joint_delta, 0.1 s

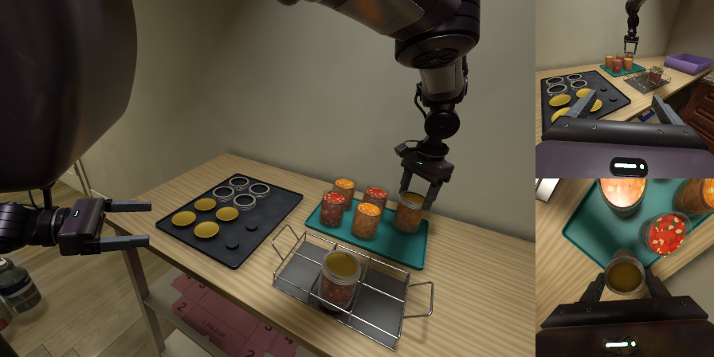R joints 42 73 -69 30 -65 15 -47, 292 -734 107, 0 0 -100, 100 9 0, 70. L joints 36 48 -110 109 16 18 30, 248 -62 155, 12 -98 -18, -99 -12 0, 100. Torso joints 934. Base. Camera -192 -202 476, 85 -21 -48, -22 -98 3

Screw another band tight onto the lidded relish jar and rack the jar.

R480477566461480464714492 L501500500500499499501500 B500500500
